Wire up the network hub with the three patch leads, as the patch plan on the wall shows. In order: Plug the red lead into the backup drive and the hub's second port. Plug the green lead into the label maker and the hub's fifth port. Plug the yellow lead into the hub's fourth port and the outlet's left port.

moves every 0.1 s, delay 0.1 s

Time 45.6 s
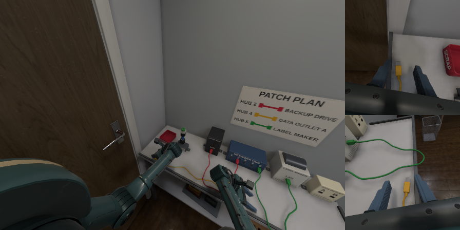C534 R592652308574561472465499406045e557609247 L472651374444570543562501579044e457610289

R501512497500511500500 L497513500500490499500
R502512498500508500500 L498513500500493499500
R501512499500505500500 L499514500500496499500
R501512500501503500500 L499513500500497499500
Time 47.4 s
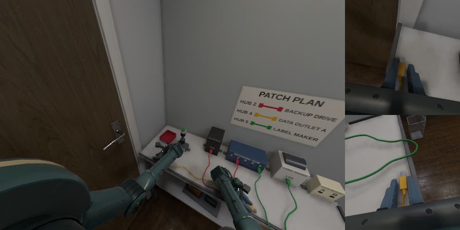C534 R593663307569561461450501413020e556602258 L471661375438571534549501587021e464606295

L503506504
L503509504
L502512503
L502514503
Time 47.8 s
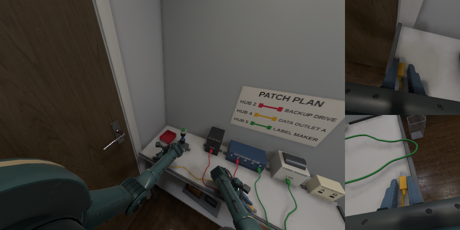C534 R593663307569562462450501413020e556603259 L471661375438571533548502588022e465605297

hold
hold
L502506503
L503496502501501495540
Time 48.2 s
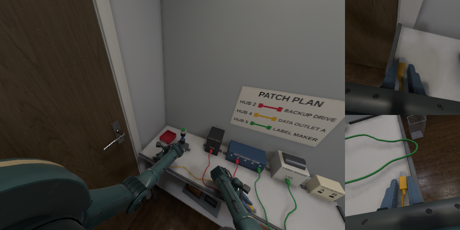C534 R593663308569562462451501413020e556603259 L471661376437570533548503588022e465605297

L505482501502501495500
L504470498502501496500
L505473497502501497500
L503483497501501498500
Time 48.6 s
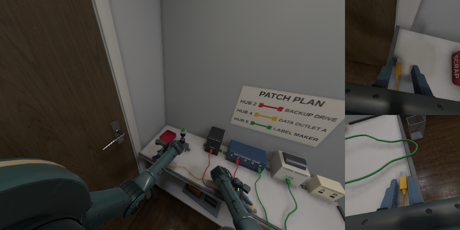C534 R593663307569561461450501413020e556603258 L472654375441573534549499587044e463606294

L502492499
hold
hold
hold
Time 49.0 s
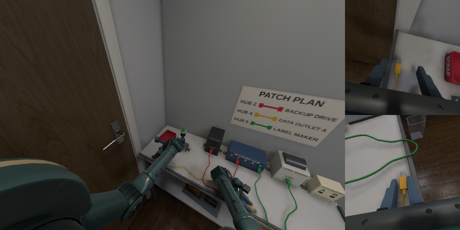C534 R593663307569561461450500413020e556603258 L473649374442574535550498587062e462607293

hold
hold
L501501500
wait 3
L498504501500499501460
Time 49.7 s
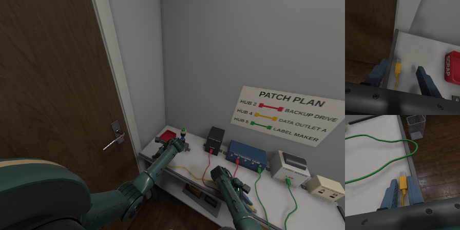C534 R593663307569561461450501413020e556602258 L473650374442574535550497587062e462607293

L497508502500499501460
L496511502499499502465
L496512501499498502500
L496512501
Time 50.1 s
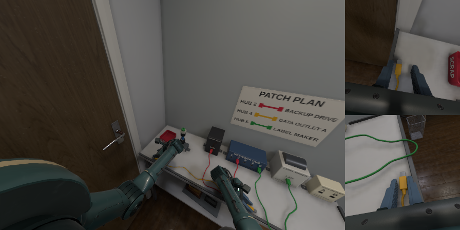C534 R593663307569561461450501413020e556602258 L472653374440573534549499587033e462607294

L497512501500499501500
L498511501
L500509500
L501506500
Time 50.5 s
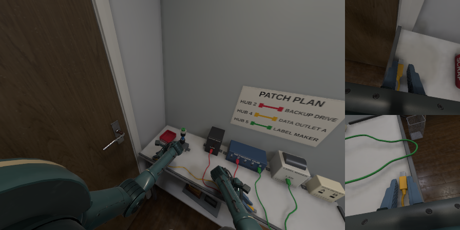C534 R593663307569561461450500413020e556602258 L471658375439572533547500588021e463606295

hold
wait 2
L499502500
L499504500
L499506500
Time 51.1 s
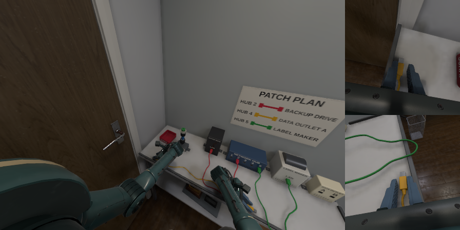C534 R593663307569561461450501413020e556602258 L471659375439572533547500588021e464605295

L500506501
L501506501
L501506500
L500506500
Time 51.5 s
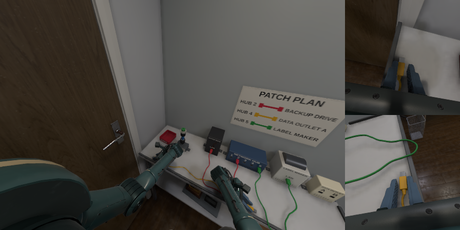C534 R593663307569561461450501413020e556602258 L471661375439572533547500588021e464605296

L500505500
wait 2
L500502500
L500504500
R500500500500500500500 L500500500
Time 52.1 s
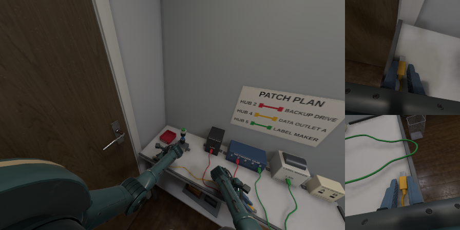C534 R593663307569561461450501413020e556602258 L471663375439572533547500588021e465605296

hold
hold
hold
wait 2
R500500500500500500480 L500500500500500500480
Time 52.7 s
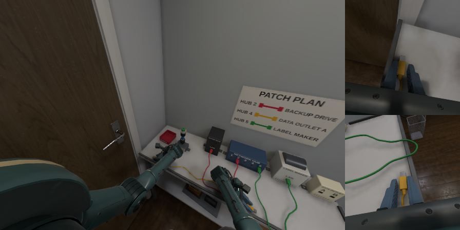C534 R593663307569561461450501413020e556603258 L471663375439572533547500588021e464605296

hold
hold
hold
hold
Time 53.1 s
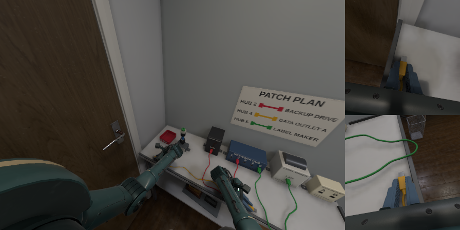C534 R593663307569561461450501413014e556603258 L471663375439572533547500588014e464605296

R500494500 L501494500
R501486500500499500500 L501485500500501500500
R504477500500495500500 L504473499500504500500
R508469500500491500500 L508463497500507500500
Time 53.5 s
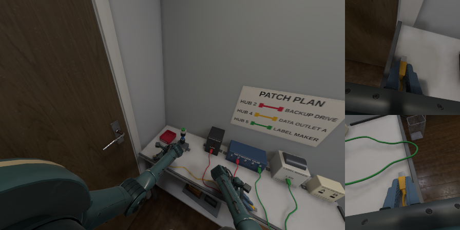C534 R593660307569561462451501413013e556604256 L471660375439572533548500588014e464605295

R511466499500487500500 L513457494500511500500
R514467499499484500500e511513472 L517457493500514500500
R516471499499482500500e513512472 L522462491500516501500
R517474500500481500500 L525467489500516501500
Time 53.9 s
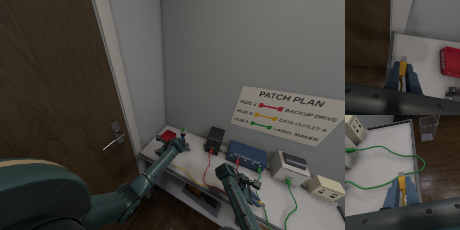C534 R598645307575562477470500405013e562611243 L477641372446572544563500578014e459609290

R516478500500481500500 L528472487500516500500
R515480500500481500500 L531476486500516500500
R515481500500481500500 L533480485500516500500
R515482500500481500500 L535483484500516500500
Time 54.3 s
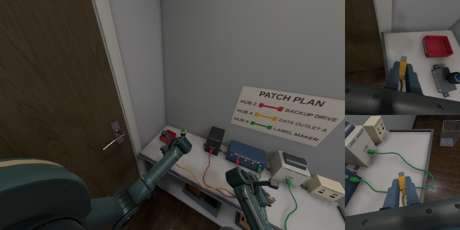C534 R604636307579562496494500400013e568613234 L488631367456572554578500563014e458610288

R515484500500481500500 L537485482500516500500
R514485500500481500500 L538487481500515500500
R514487499500481500500 L539490481500515500500
R514488500500481500500 L539492481500516500500
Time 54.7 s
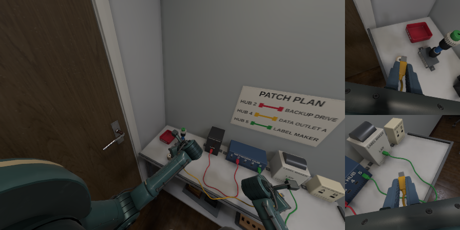C534 R610629307577561518522500402013e578612224 L503624360470572563590500544014e461610286

R514489500500481500500 L539493481500517499500e511500493
R514489499500482500500 L539494481500516499500
R513491499500482501500 L540495480500516500500
R513492499500481501500 L539496480500516500500
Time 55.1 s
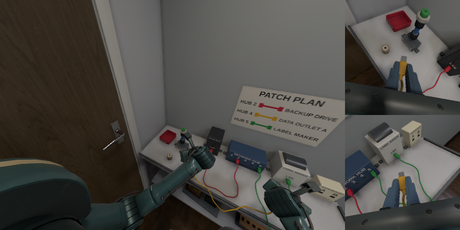C534 R616624306569561538548500412013e589609213 L520621352486572568598500521014e465610284

R513492499500481500500 L539497480500516500500
R512493498500481500500e525479474 L538497480500516500500
R512494499500481500500e525476475 L537497480499516500500
R512495499500481501500e526472476 L537497481499516499500
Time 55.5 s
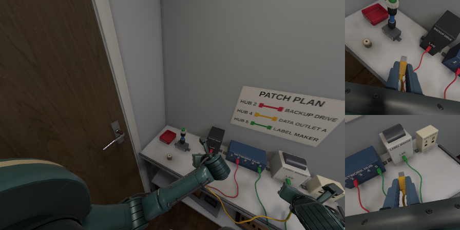C534 R622620306554561557573500431013e603598199 L538619343503572570600500495014e471609283

R513495499500481501500e526469479 L536498482500516499500
R513497500499482500500 L535498484500516500500
R512499503500484500500 L532500489500514500500
R512501506500487500500 L529501495500511500500
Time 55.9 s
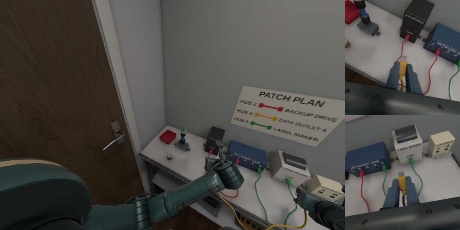C534 R627619306539562568587500451013e611589193 L552619336517572567597500475014e474608283

R511503508500491500500 L521504501500507500500
R509503509 L514504506500504499500
R505503506 L506503505500502499500
R501501503
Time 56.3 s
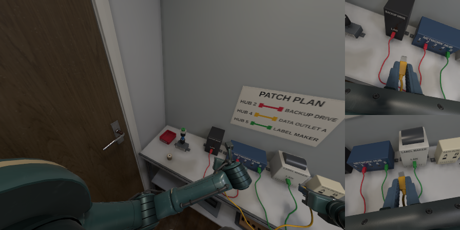C534 R631619309529562573593500463013e616582193 L561620336525572565593500464014e478606285

L500500500
R500500500500499500500 L500500500
R500500500
hold
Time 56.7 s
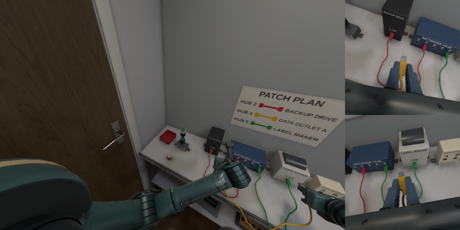C534 R632620310529561573593500463013e617582194 L562620337526572565593500463014e478606285

hold
hold
hold
L499500500
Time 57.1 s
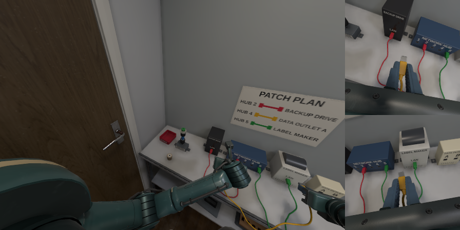C534 R632620310529561573593500464013e617582194 L562620337526572565593500463014e478606285

hold
hold
hold
B501499499
B506494496
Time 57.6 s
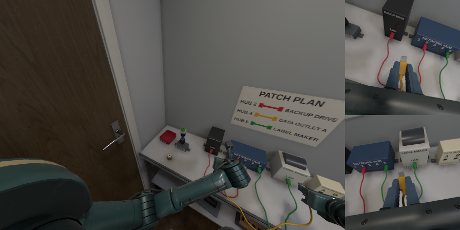C534 R632620310529561573593500464013e617582194 L561620337526572565593500463014e478606285

B513486490
B521478484
B527472480
L501500500 B531468478
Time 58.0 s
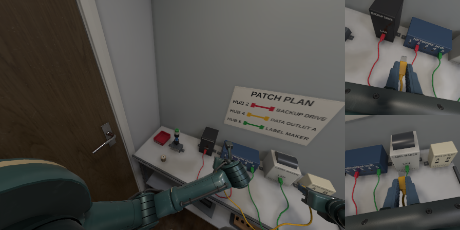C534 R632619310529561573593500463013e615582194 L561620337526572565593500463014e476606284

B531466477
B530468477
B526472480
B521478484
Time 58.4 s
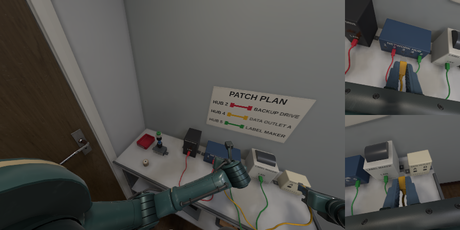C534 R632620310529562573593500464013e616582194 L561620337526572565593500463014e478606285

B513486490
hold
hold
hold
